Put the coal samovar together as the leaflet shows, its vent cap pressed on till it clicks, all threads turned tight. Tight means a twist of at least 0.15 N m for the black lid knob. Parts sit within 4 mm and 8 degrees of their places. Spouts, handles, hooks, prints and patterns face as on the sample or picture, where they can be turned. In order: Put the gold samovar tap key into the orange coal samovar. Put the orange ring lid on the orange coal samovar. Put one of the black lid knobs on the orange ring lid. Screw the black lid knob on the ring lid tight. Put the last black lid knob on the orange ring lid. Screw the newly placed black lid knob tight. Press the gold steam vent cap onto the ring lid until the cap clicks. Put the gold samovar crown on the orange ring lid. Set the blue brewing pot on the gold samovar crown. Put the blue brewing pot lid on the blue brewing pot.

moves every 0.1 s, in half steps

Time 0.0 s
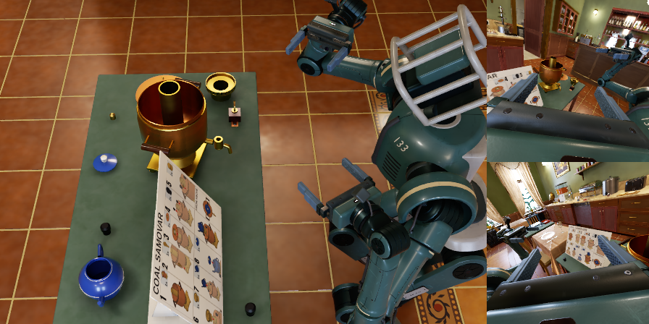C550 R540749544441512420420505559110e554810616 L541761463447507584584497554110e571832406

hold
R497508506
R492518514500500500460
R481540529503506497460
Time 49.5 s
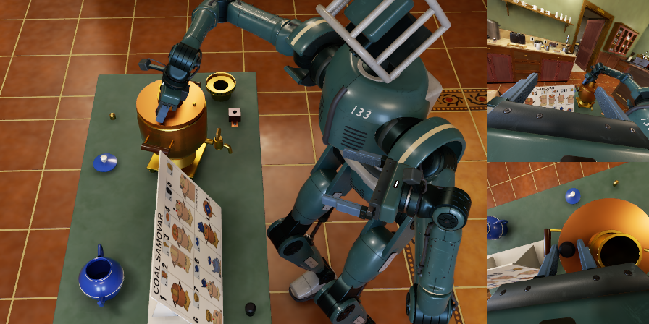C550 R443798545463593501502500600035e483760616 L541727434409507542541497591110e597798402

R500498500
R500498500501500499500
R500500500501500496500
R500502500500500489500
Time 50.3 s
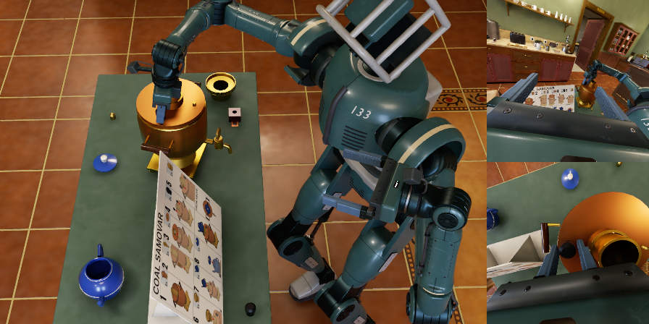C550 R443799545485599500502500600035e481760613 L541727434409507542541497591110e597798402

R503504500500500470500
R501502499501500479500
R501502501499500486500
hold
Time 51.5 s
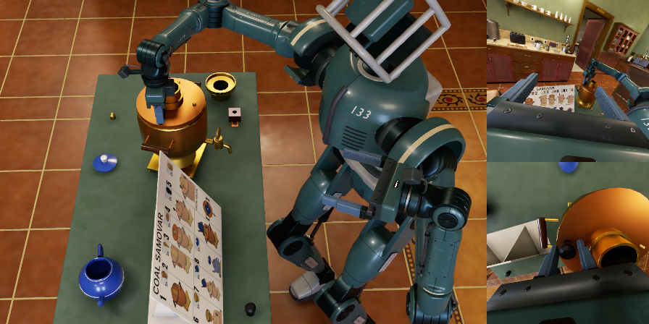C550 R444799545500600500498500600035e479760610 L541727434409507542541497591110e597798402

R500500500500422500500
R500500500499402499500
R500502500500398497500
R500500500500398500500
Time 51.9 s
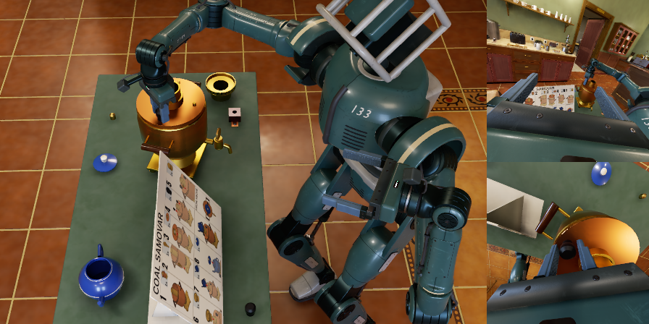C550 R444800545500600500435500576035e479760609 L541727434409507542541497591110e597798403

R500500500500396500500
R500500500500398500500
R500500500499400499500e500494500 Le499500499
R500500500499422499500
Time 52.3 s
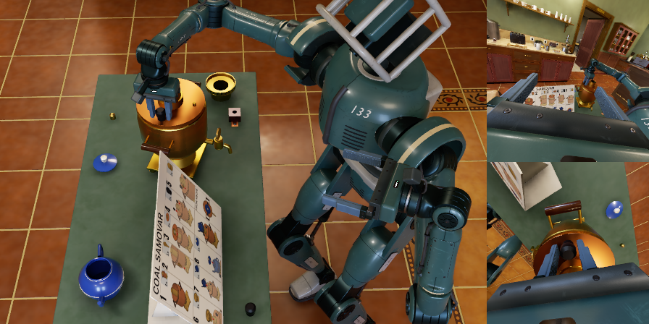C550 R444800545500600500401500515035e479760609 L541727434409507542541497591110e597798403

R500500500500448500500
R500500500500474500500
hold
R500500500
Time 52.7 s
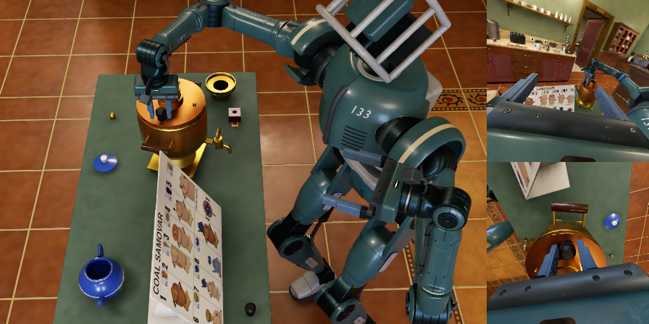C550 R444799545500600500400500498035e479760610 L541727434409507542541497591110e597798402

R500500500500500500486
hold
hold
hold
R500500500500508500500
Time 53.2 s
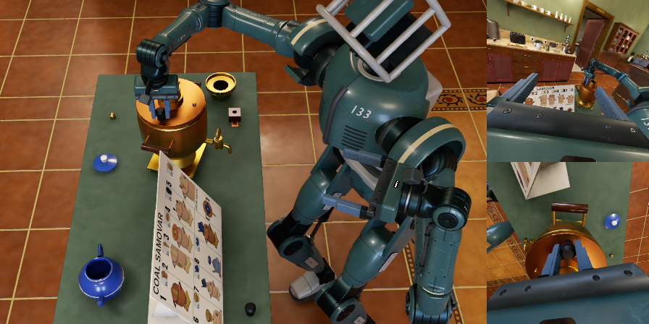C550 R444799545500600500400500498026e479760610 L541727434409507542541497591110e597798402

R500500500500544500500
R500500500500582500500
R500500500501604501500
R500500500501608501500
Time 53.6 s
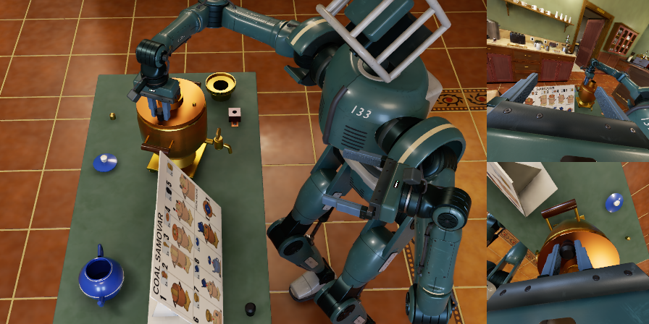C550 R444799545500600500410500545026e479760609 L541727434409507542541497591110e597798402

R500500500501608501500
R500500500501608501500e499496499
R500500500501608501500
R500500500501608501500
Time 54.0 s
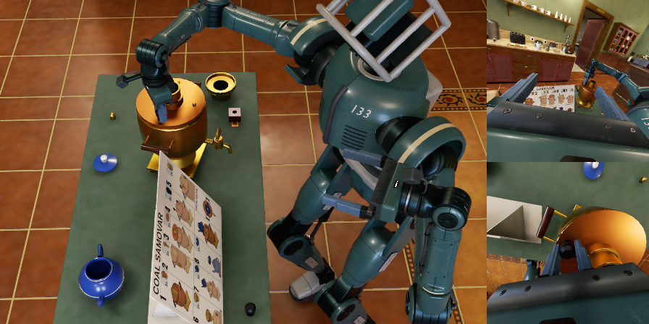C550 R444800545500600499467501594026e479760610 L541727434409507542541497591110e597798403

R500500500501608501500
R500500500503608500500
R500500500503608500500e499494499 Le499500499
R500500500503608500500
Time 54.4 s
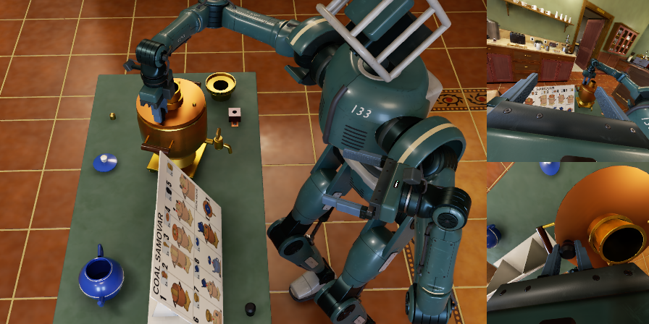C550 R444800545500600499533501594026e479760610 L541727434409507542541497591110e597798403

R501500501503608500500
R501500501503608500500
R501500501503608500500
R500500500503604500500
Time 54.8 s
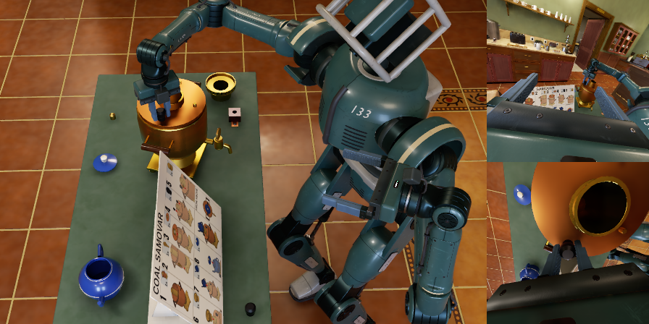C550 R444800545500600499593501536026e479760610 L541727434409507542541497591110e597798403

R500500500503582500500
R500500500503554500500
R500500500501526499500
hold
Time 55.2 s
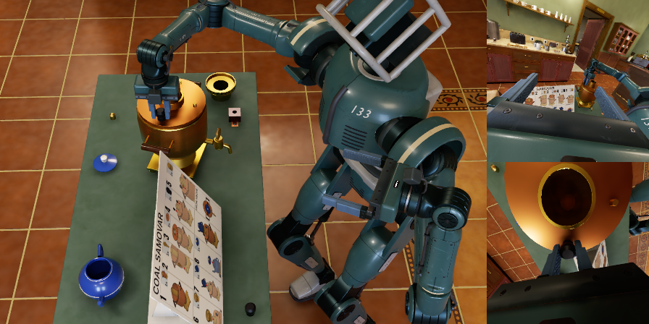C550 R444800545499600499600500494026e479760610 L541727434409507542541497591110e597798403

hold
R500500500501500499510
R500500500501500499506
hold
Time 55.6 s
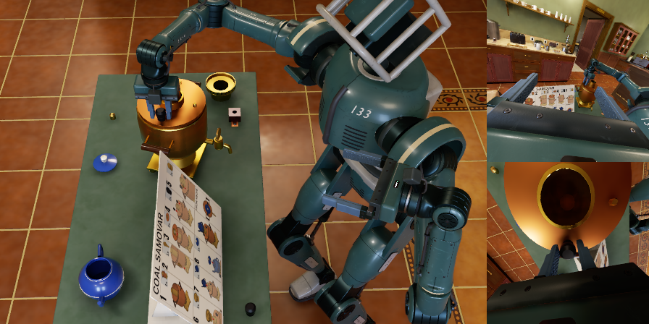C550 R444800545500600500600500493032e479760609 L541727434409507542541497591110e597798403

hold
R500500500500492500500
R500500500500454500500e501494501 Le499500499
R500500500500412500500
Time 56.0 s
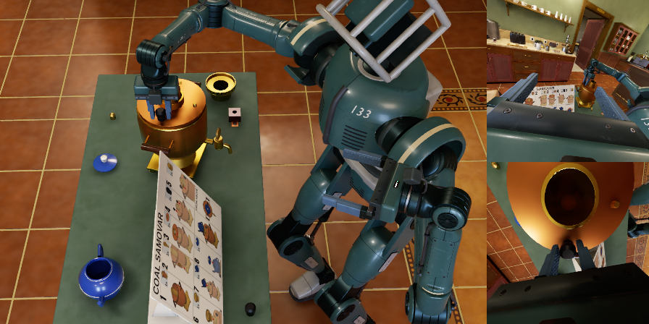C550 R444800545500600500600500498032e479760609 L541727434409507542541497591110e597798402

R501500501500388500500
R501500501500384497500
R500500500500384497500
R499500499499384499500
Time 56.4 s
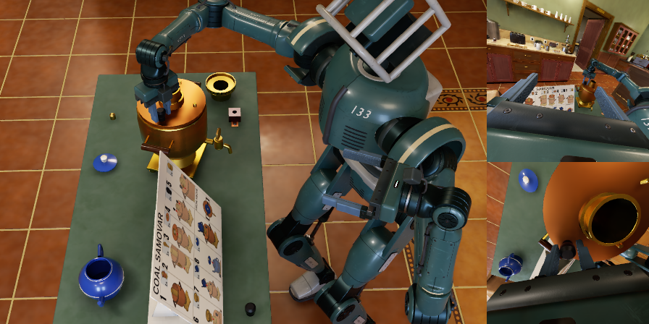C550 R444800545501600500565500576032e479760609 L541727434409507542541497591110e596798402

R500500500500382500500
R500500500500382500500e500496503
R500500500500382500500
R500500500499384499500
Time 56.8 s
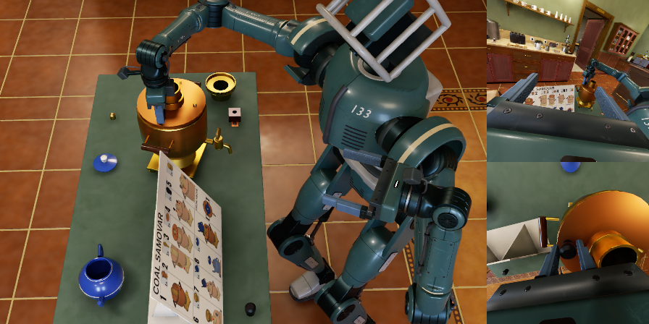C550 R444799545500600500487500599032e479759609 L541727434409507542541497591110e596798403

R500502500499384499500
R500500500499384499500
R500500500500384500500
R500500500500382500500
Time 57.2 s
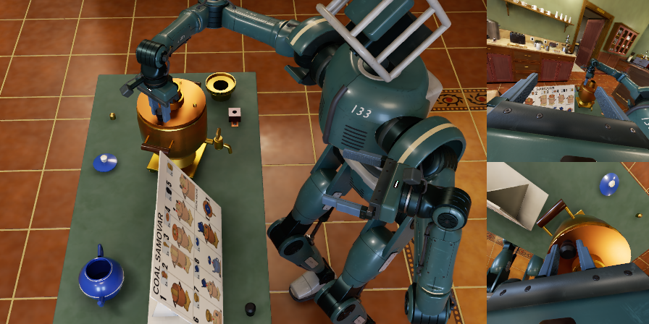C550 R444800545500600500418500557032e479760609 L541727434409507542541497591110e596798403

R500500500500382500500e499496501
R500500500500382497500
R500500500500382497500
R500500500499384499500
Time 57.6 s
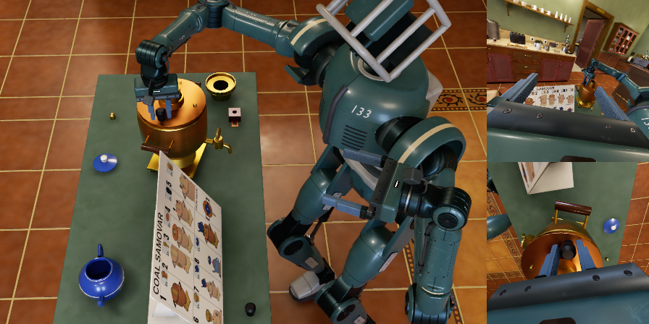C550 R444800545500600500403501477032e478760609 L541727434409507542541497591110e596798403

R499500501499384499500
R499500501500384500500
R500500500500384500500e499496501
R501500499499384499500
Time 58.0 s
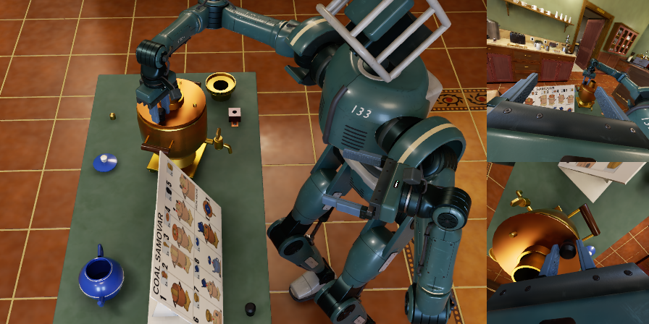C550 R444800545500600500451500413032e479760609 L541727434409507542541497591110e596798403

R500500500499382499500
R500500500500384500500
R500500500500384500500
R500500500501388499500
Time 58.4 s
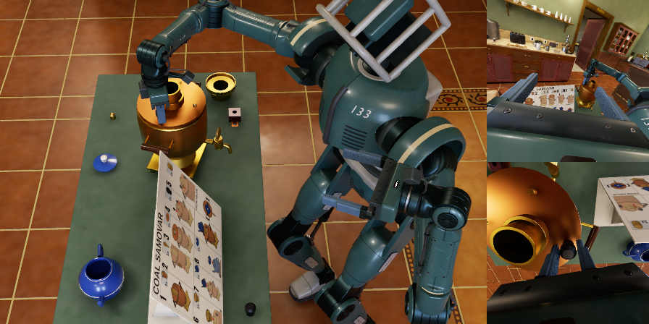C550 R444800545500600500532500405032e479761609 L541727434409507542541497591110e596798403

R500500500501414499500
R500500500500444500500
R500500500499472499500
hold
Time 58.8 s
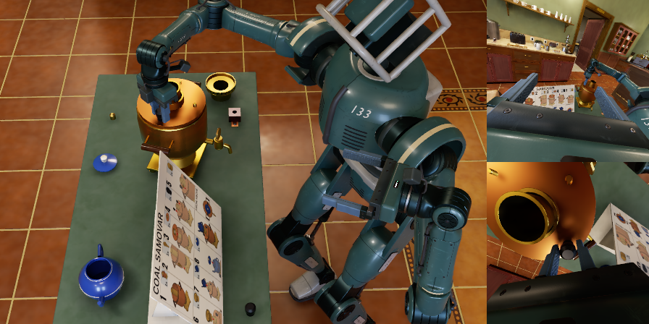C550 R444800545500600500570500429032e479761609 L541727434409507542541497591110e596798403

R500500500500500500500
R500500500501502501489
hold
R500500500500500500500
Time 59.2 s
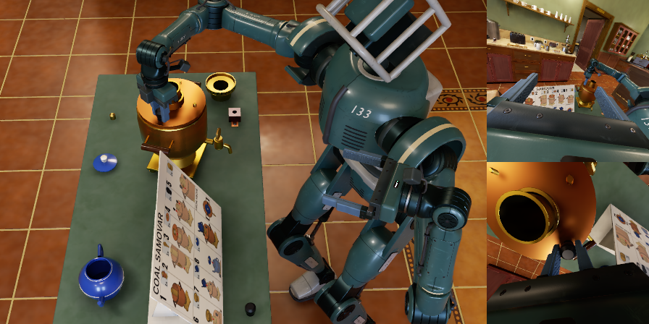C550 R444800545500600500570500429027e478761609 L541727434409507542541497591110e596798403

hold
R500500500500508500500
R500500500500546500495e500494503
R500500500500588500500
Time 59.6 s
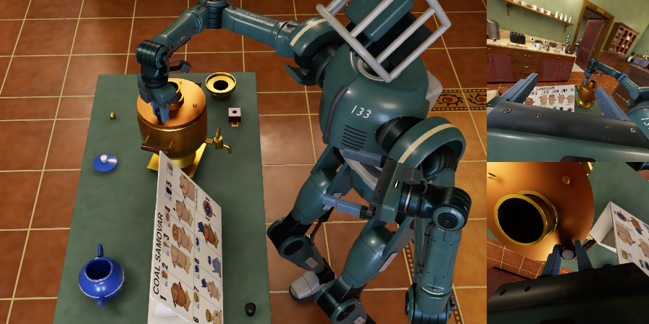C550 R444800545500600500561500421026e478760609 L541727434409507542541497591110e596798403

R500500500500612500500
R500500500500616503500
R500500500500618503500
R500500500501618501500
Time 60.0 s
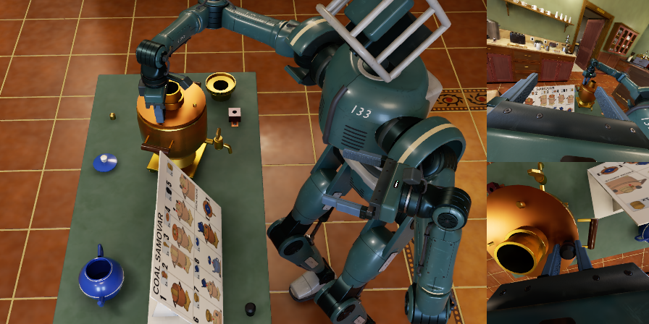C550 R444800545500600500495500400026e479761609 L541727434409507542541497591110e596798403

R500500500501616501500e499494501
R500500500501616501500
R500500500501616501500
R500500500501618501500
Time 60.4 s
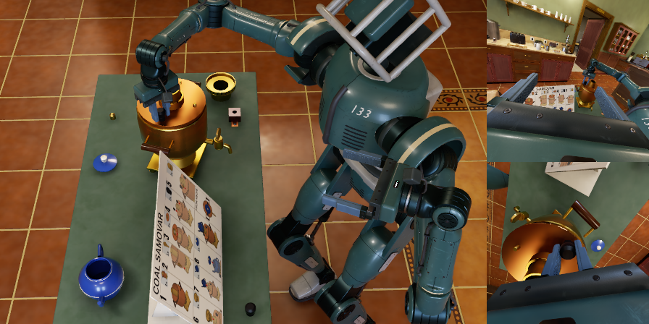C550 R444800545500600500416500445026e479760609 L541727434409507542541497591110e596798403

R500500500501616501500
R501500499501616501500
R501500499501618501500e500494500 Le499500499
R500500500501616501500
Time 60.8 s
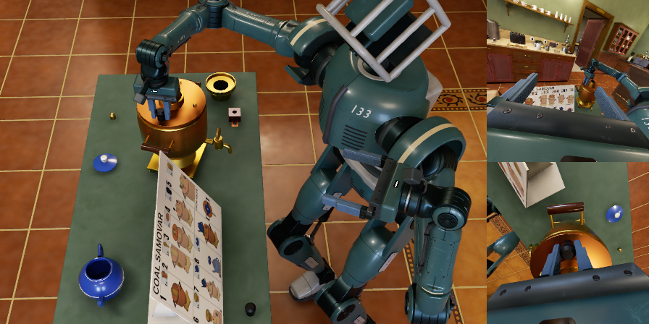C550 R444800545500600499403501525026e479760610 L541727434409507542541497591110e596798403

R500500500503618500500
R500500500504616501500
R500500500504616501500
R500500500501616501500
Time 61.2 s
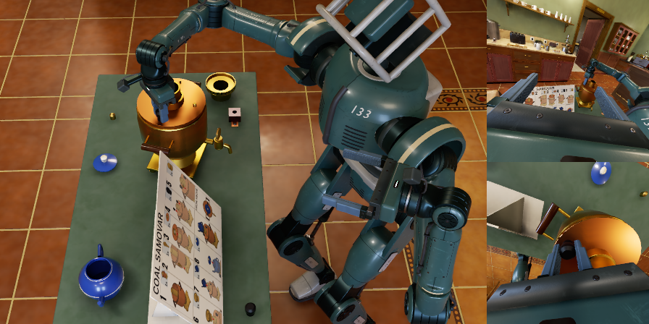C550 R444800545500600499453501588026e479760609 L541727434409507542541497591110e596798403

R500500500501618501500
R500500500503618500500e499494499 Le501500499
R500500500504616501500
R500500500503616500500
